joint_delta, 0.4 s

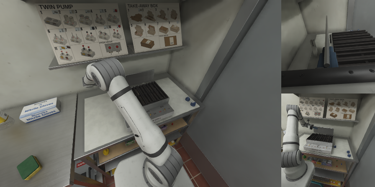R joints -25 41 86 -67 101 -48, 620 39 1117, 4 -98 -19, -100 -4 -1, 2. Torso joints 506. Base. Camera 1 121 1542, 68 -25 -68, -35 -94 0

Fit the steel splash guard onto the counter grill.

R495492521497507509498 B500500500
